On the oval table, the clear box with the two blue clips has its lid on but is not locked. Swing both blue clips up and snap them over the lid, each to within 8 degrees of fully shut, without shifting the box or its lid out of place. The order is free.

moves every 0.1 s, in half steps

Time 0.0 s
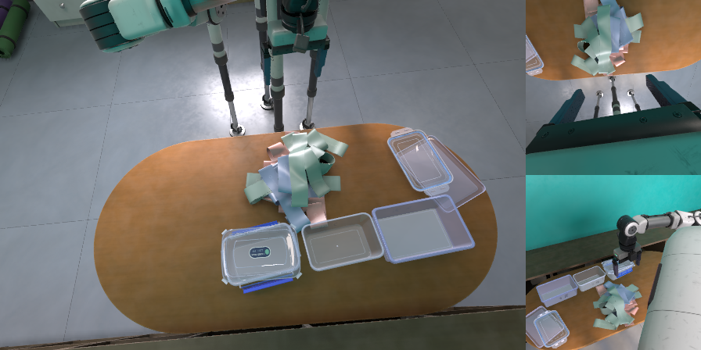C564 R507624373494599490402492479110e422584374

hold
Re499488507
Re495472518
Re494462525
R501500497499500498500e494464525
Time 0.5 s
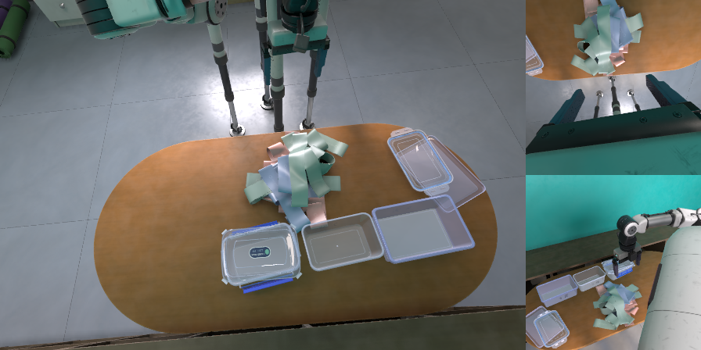C564 R507624373494599490403492479110e422579377

R511500482497504493500e497496503
R526500464493508485500e502534479
R540502443487512477500e506566460
R548500426485514472500e505560467
R549498414482516469500e500540480
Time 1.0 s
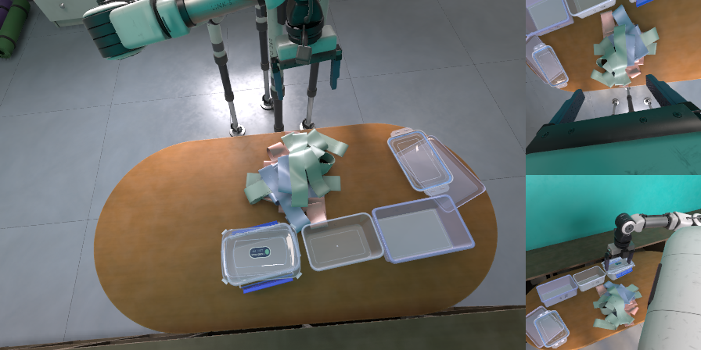C564 R516624359510598481401508488110e422587372

R547492411480516470500e496522491
R544488408477514469500e495518494
R540484403477512469500e493520494
R534480399475512469500e491520495
R529474399473512470500e491520495
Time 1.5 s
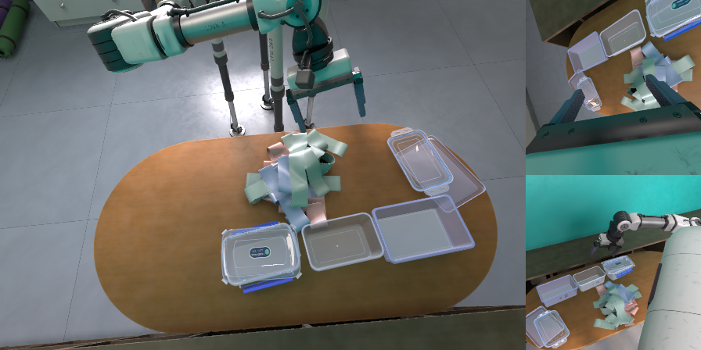C564 R526620335532586460406533496110e421592370

R525470399473510470500e491522495
R519466397472508471500e491524495
R513462398470506472500e489524496
R509458399467504475500e489524496
R504456402465502476500e491526495
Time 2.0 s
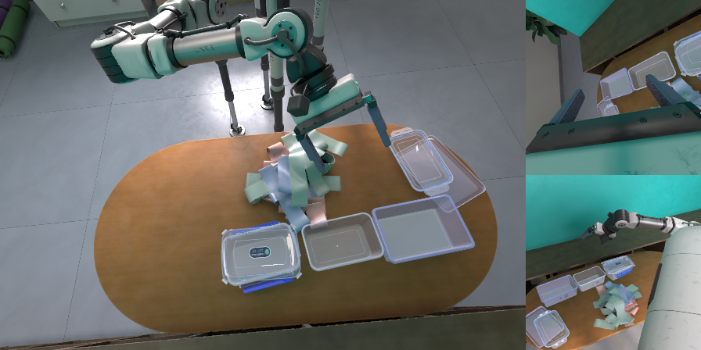C564 R531611309547564439416553490110e420598369

R498454404466502478500e491528495
R494452408464500479500e489530496
R489450413463496482500e489532496
R485452419462494484500e487530499
R482454427463494486500e488530499
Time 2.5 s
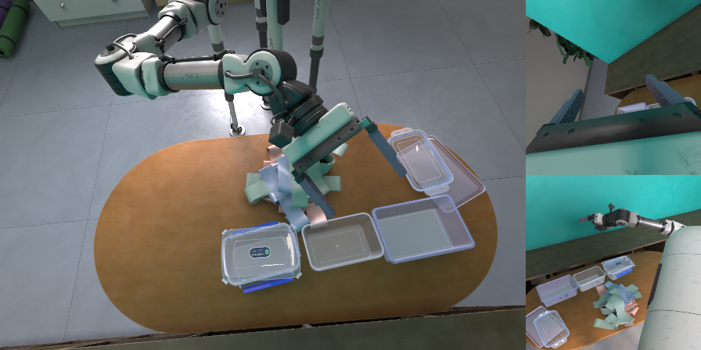C564 R528599286557533425426560470110e418606368

R481456438463490490500e488532499
R480460445463488495500e490530498
R478468451462486498500e487524501
R477476460463484501500
R475484469467480504500
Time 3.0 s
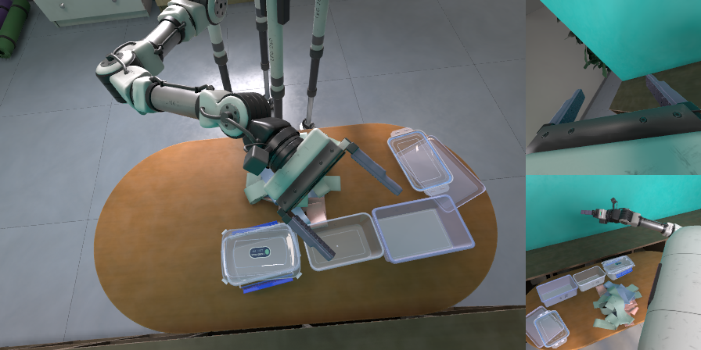C564 R523590273568507427433547443110e414611368

R479494479471478509500
R483502486475482509500
R485508491480486509500e506382532
R483512492484488509500e524368538
R476512495486486513500e530394533
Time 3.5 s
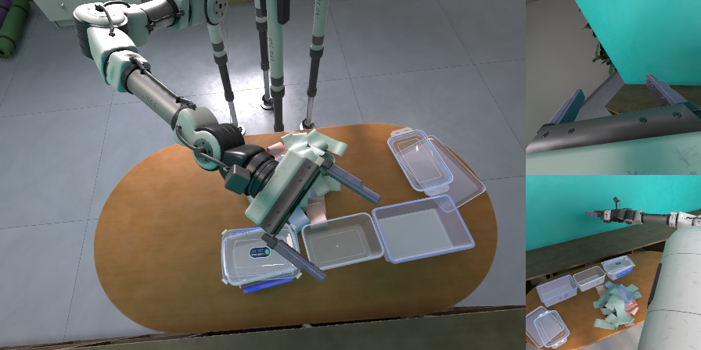C564 R519591270578500437439528426110e414589375

R476528500486482517500e525442517
R470542501485478524500e514474507
R468554506486474528500e507494501
R462564508491476528500e501504497
R458572510494476531500e497508497
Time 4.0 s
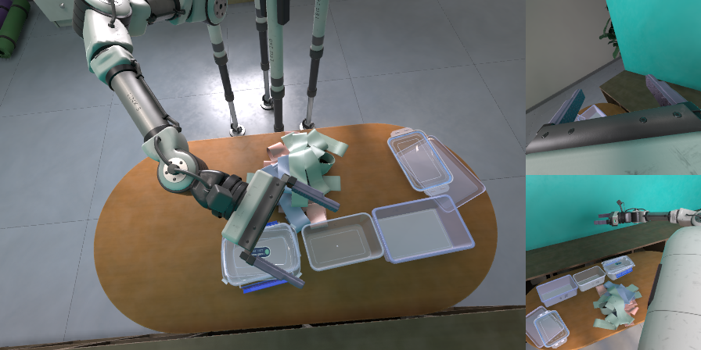C564 R510604271587513453452507413110e417582377

R452576511497478532500e491514495
R444580512500478533500e487520495
R439584515502480534500e482526495
R434584514505482535500e483526497
R431584518507484534500e481526497
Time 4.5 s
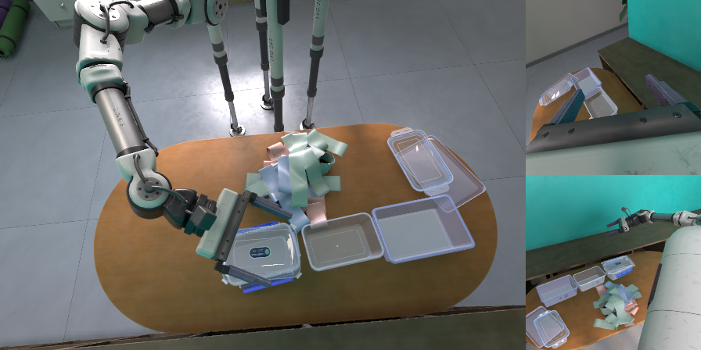C564 R494625274587540469468496405110e413588376

R423582519509484535500e481528497
R418580522512486536500e479530496
R413578522514486535500e485524500
R418570522513488534500e493512499
R436552518512492526500e498504501
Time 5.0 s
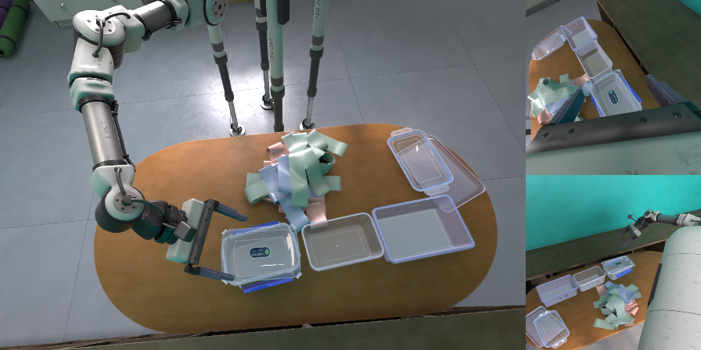C564 R473645280573567484480498402110e409594375

R457532513507496516500e497504499
R479516507504498509500e499504498
hold
hold
hold
R502502499
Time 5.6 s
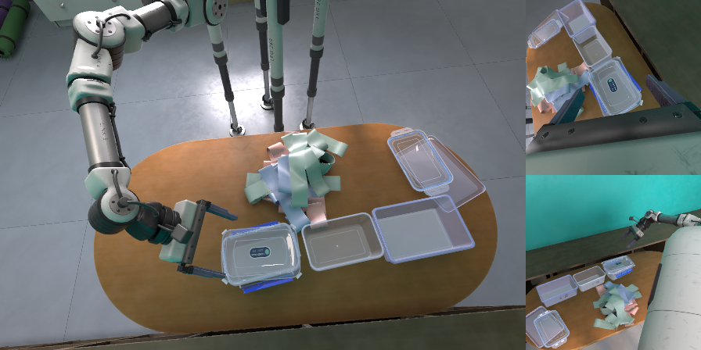C564 R469648281569571487482500402110e408594375

R502512499e500514500
R500530500e500530500
R500546500e500544500
R500554500e497550499
R500550500e497548499
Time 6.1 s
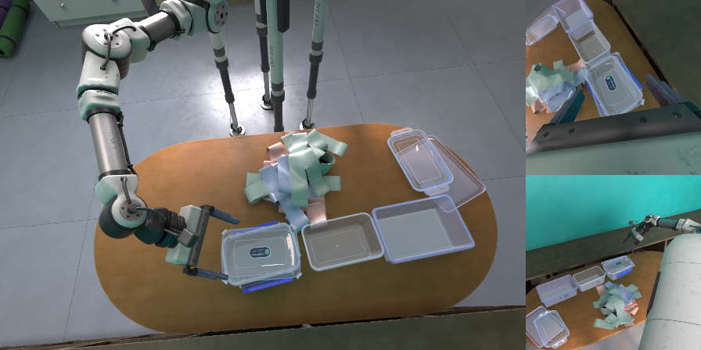C564 R469657281569571487482500402110e408603375

R499544498e500542500
R500540500e500540500
R500540500e500540500
R500532500e501536502
R500518500e503524501
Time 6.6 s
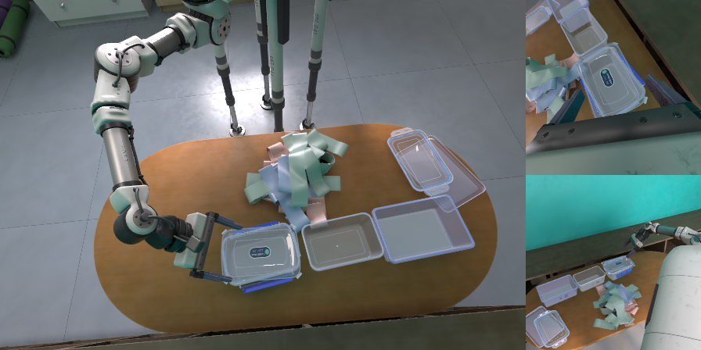C564 R469667281569571487482500402110e408613375

hold
hold
hold
R500502500
hold
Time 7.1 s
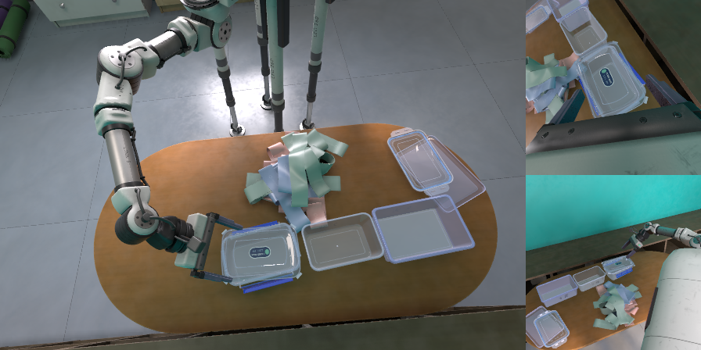C564 R469668281569571487482500402110e408614375

R517504499502500499500
R538508496504500498500
R563514494506498499500
R577518491508498499500
R590522490510498498500
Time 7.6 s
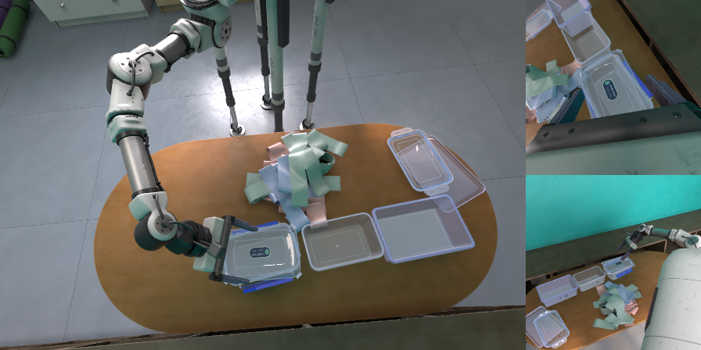C564 R481670280570571491483504402110e415617371

R590522490512500497500
R590522490510500498500
R586526492510500498500e570526475
R564536500
R535544509504500498500
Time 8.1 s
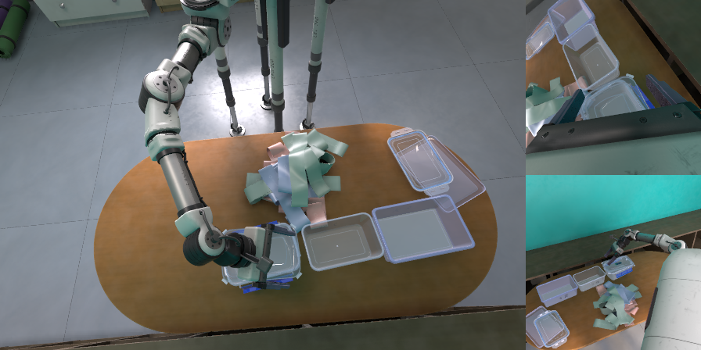C564 R503677278572570497483513402110e431624364

R510532517
R506514524
R504500524
R508500523
R505500515
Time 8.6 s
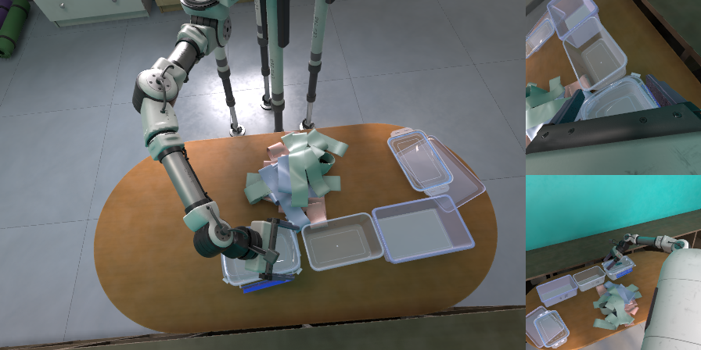C564 R505681283572569498483514402110e427623365

R504498509
R503492497
R501484487
R477482493492496501500
R445486505482494504500
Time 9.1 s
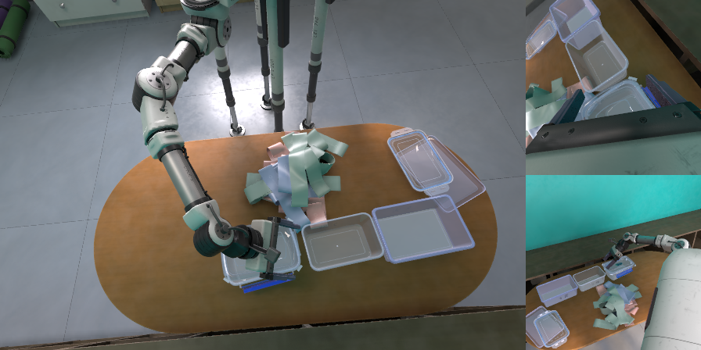C564 R504679283572569497484512402110e426622366

R417488515476492504500
R407488518471488504500e420468542
R403488519471488504500
R403486519471488504500
R402488520471488504500
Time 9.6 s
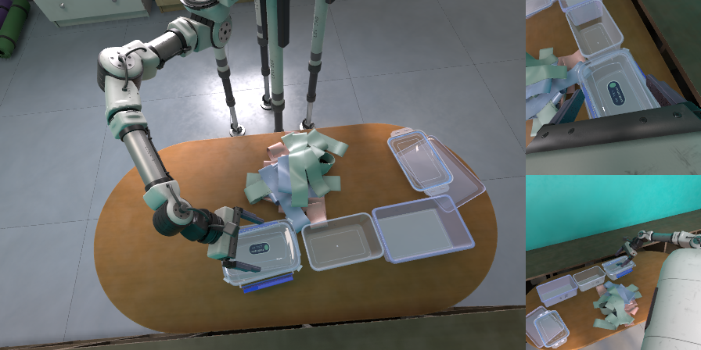C564 R481676287570570486493487401110e406615376

R403492519471488504500
R430510510477492504500
R461532496487494501500e480518509
R486532484e502522490
R496516476
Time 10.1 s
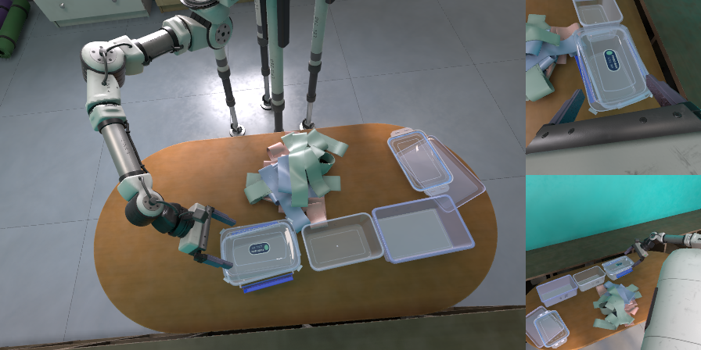C564 R465679288569569479501471404110e395617383

R499502474
R497500475
R496500482
R498500490
R499496503
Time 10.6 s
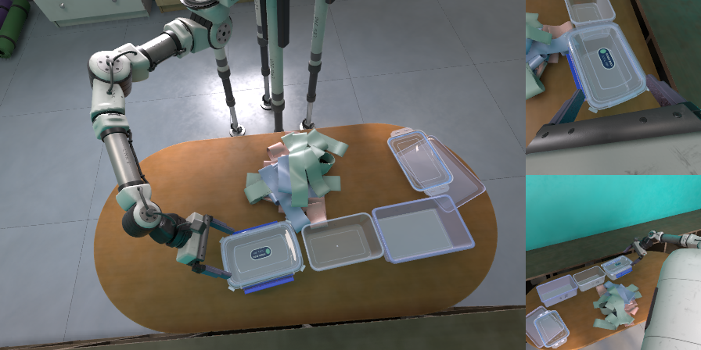C564 R465679283569569480501471404110e399620379

R498492514498500501500
R495486518496494500500
R497482512490484498500
R500480509488474497500
R500478509487470495500
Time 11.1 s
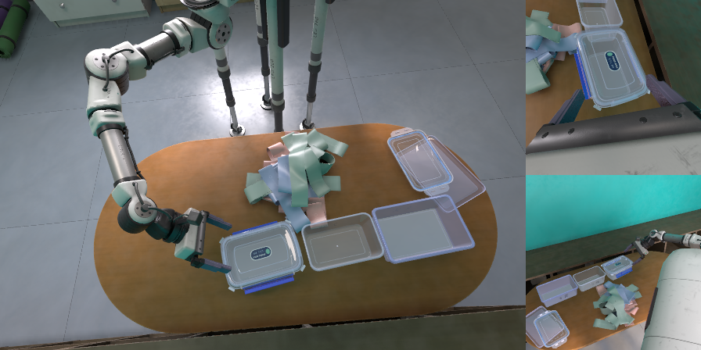C564 R464676286572567483510465407110e396621381

R500476511485470496500
R499478512485470496500
R498476510485468496500
R500478509485468496500e514510487
R500478509485470496500
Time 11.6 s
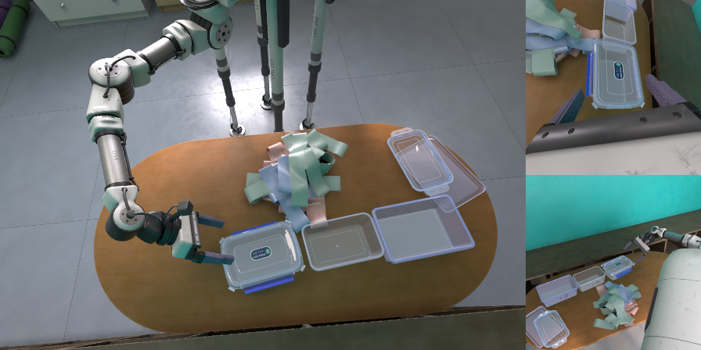C564 R464670289577563495533453418110e397625379

R499482512488470497500
R498514510490476498500
R500552509492484497500
R499568507495492498500
R500560504
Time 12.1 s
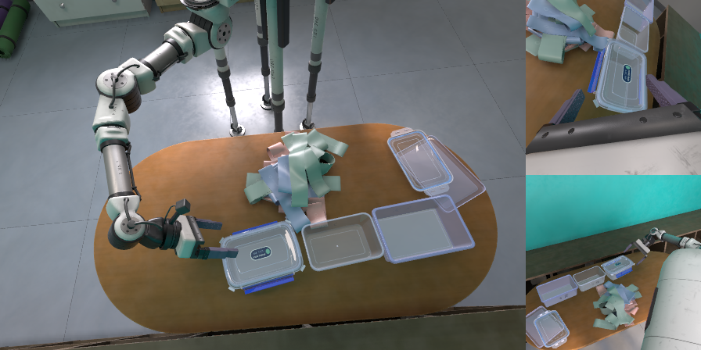C564 R463676291579561504546445430110e398632377

R499534503
R498514501
R500502500
hold
hold
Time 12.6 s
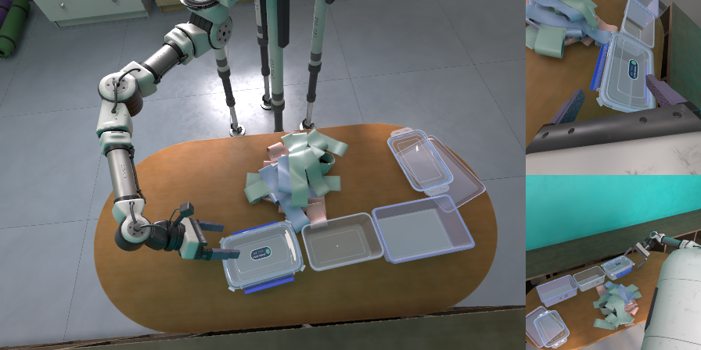C564 R463681291579561504546445430110e398635377

R504508498498494496500
R507520497495486494500
R510528493493480490500
R510528493491478489500
R517524488490478487500
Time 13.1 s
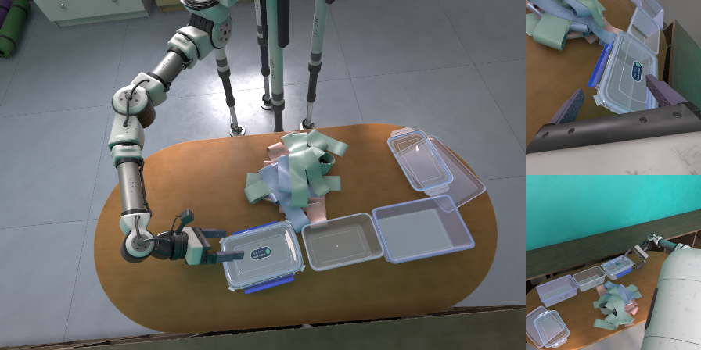C564 R465686290582556512551438441110e404642372

R524520485492476486500
R534518489495480489500
R539514498499488492500
R528504503
R512496503504502500500
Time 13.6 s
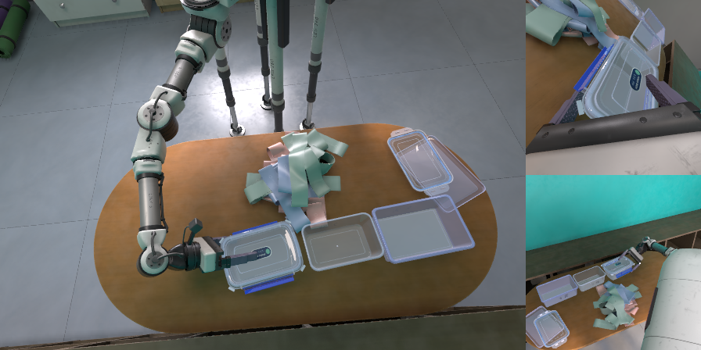C564 R473689289584550521553432449110e418649366

R501492506507506501500
R499492512510506502500
R497492512516508502500
R497492508523512503500e489488505
R497492503527516506500
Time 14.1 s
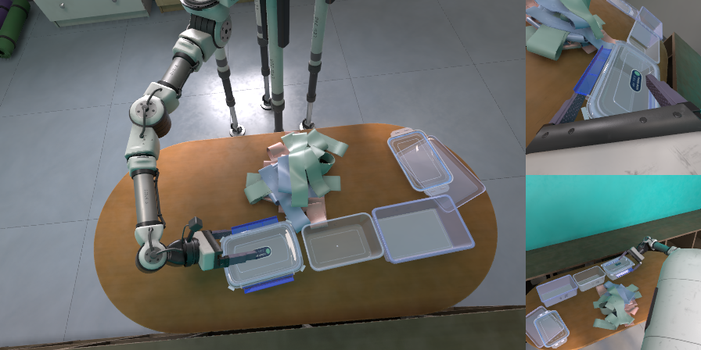C564 R472687291585549521549442435110e414647368

R498490501529516507500
R497490499529516507500
R499492498526516510500
R501494497523516516500
R501496497516512521500
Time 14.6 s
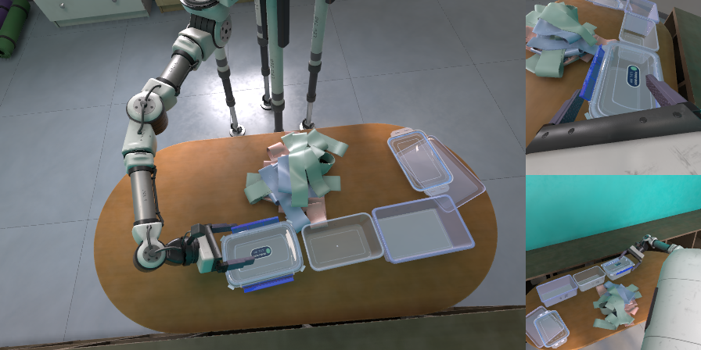C564 R472685291583553520543464417110e413644368

R500498496511510524500
R503502497506510524500
R504510498508510518500
R504520500514512511500
R504526500513510505500
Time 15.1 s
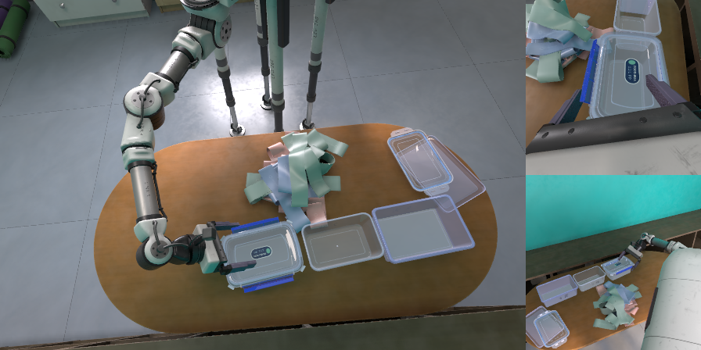C564 R473686290576563518539478411110e414638368

R503530503512510503500
R502536504511506504500
R500538504511504506460
R500538504512502508460
R501536506515502509460
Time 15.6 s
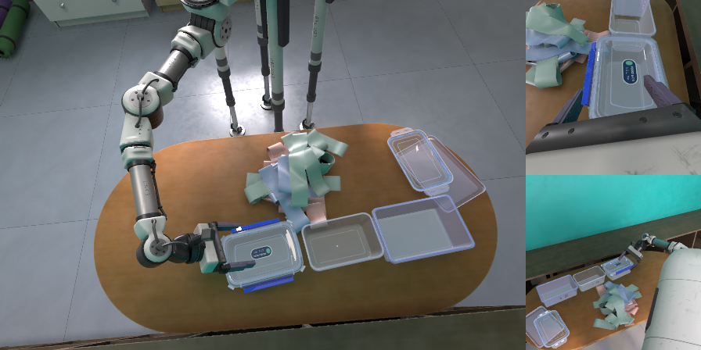C564 R474686289578560515535477409096e412639368

R501536508517504512464
R501538508519504513500
R503542503519506513500
R503542503518506511500
R503542503518504511500
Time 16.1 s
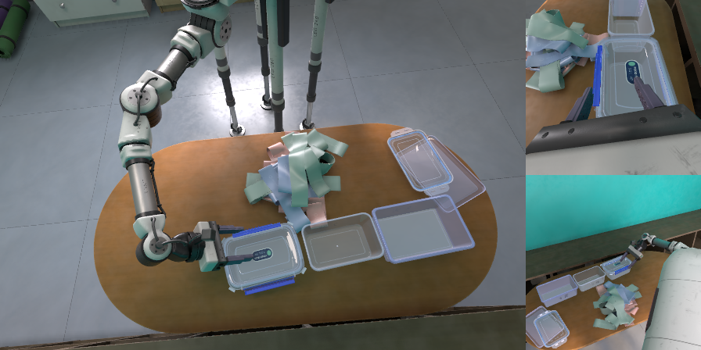C564 R474685290578560515532482407071e411638369

R503542503517502512527
R503538503
R502534504514502511539
R502526504e520492491
R499514503e520492491
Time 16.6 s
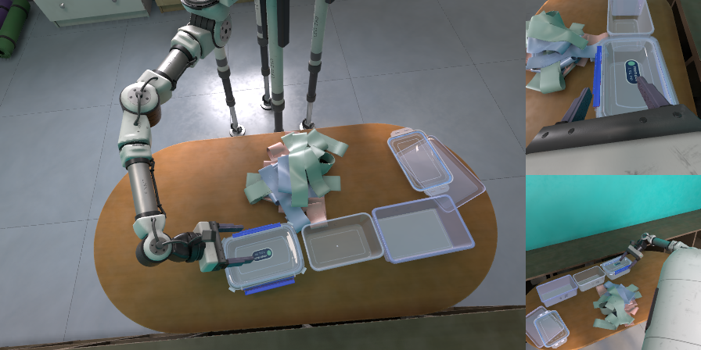C564 R474685290578561515531484406088e412637368

R497496503e516488493
R495476502e512482497
R498454501509502505500e512474497
R498446501511506504500e508472499
R501462493514514502500e506480499
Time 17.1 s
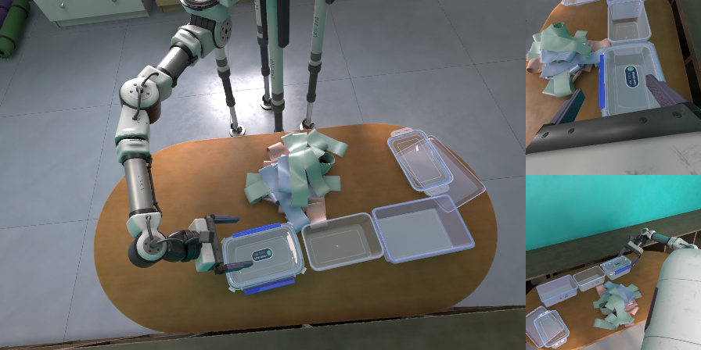C564 R473676290576563518529493404110e414632368

R503486483516520502500
R506500475519526503500
R506504473521530502500
R505502472522532501500
R505502472522532501500
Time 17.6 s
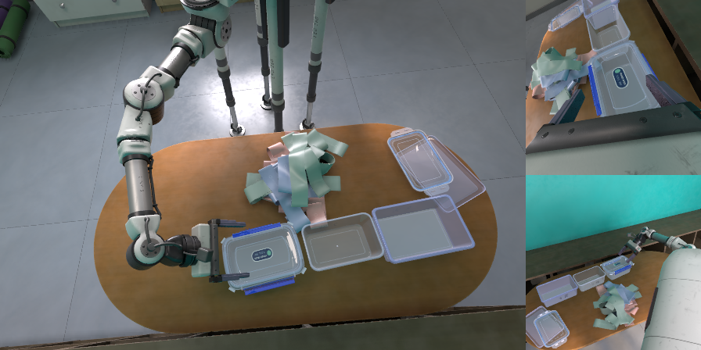C564 R474675283579561510504511401110e416632367

R507502471521532502500
R507502471521532502500
R506502469522532501500
R504504470523532503500
R505504472521532504500
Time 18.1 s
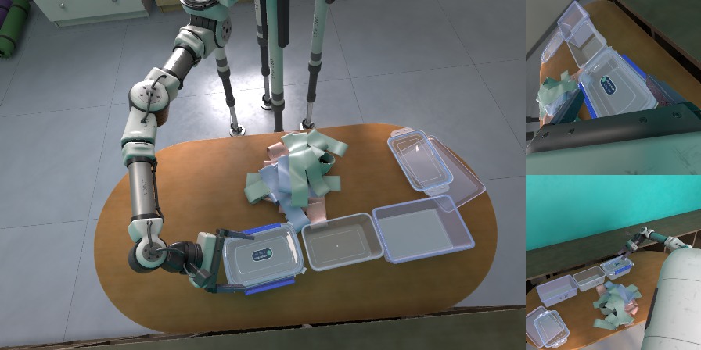C564 R476676276579562499475530408110e419632366

R505502472521532502500
R505502472521532502500
R505502472521532502500
R505502472521532502500
R504504470522532501500
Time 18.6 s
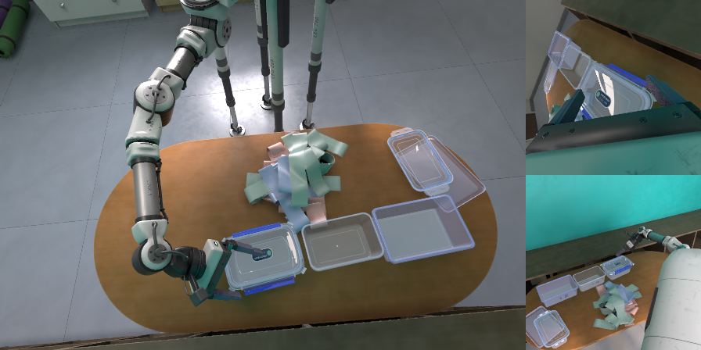C564 R477676268576564489451546426110e423632365

R504504470522532501500
R505506472521532504500
R504514474517526503500
R504526479512518501500
R501526488506510499500
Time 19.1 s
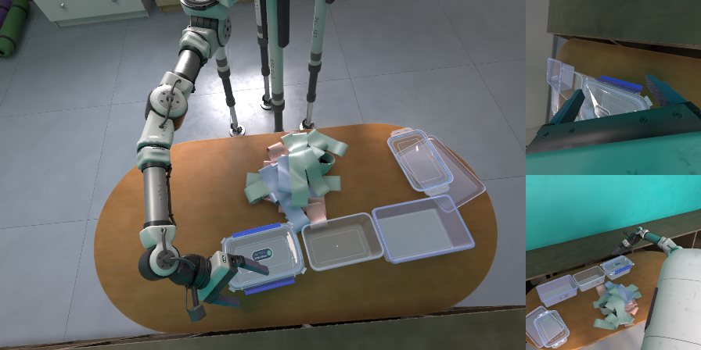C564 R478680262572567482436555447110e430634363

R500512496
hold
hold
R500522509503500492500
R499542518508500483500e479526503
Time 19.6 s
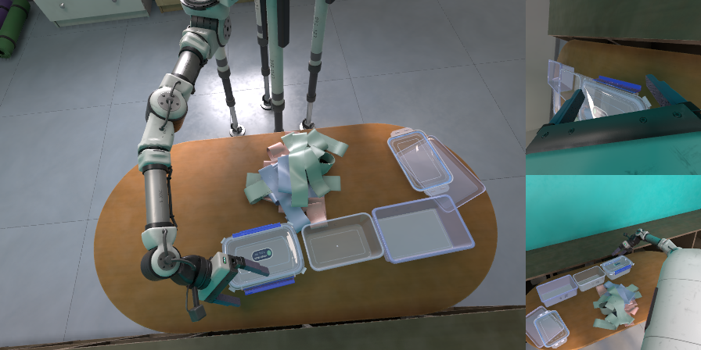C564 R478683263574564483437559449110e429636363

R501546526511498482500e478526505
R504530529510498484500
R514514527504496489500
R522510521499494494500
R519502513495494498500
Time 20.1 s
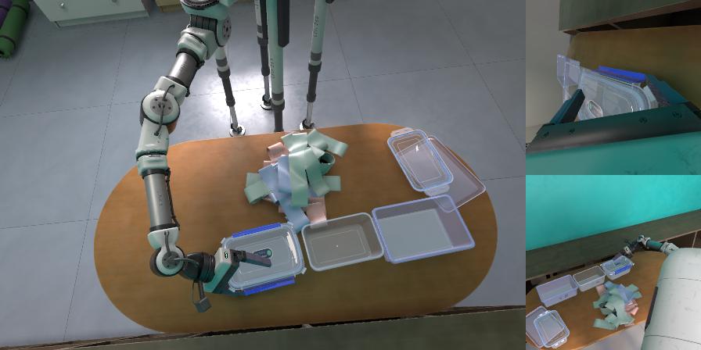C564 R482690269581557488446567449110e423640364

R508496507492494501500
R502494499489492500500
R505494496487490499500
R502494495481488497500
R500490496474484496500
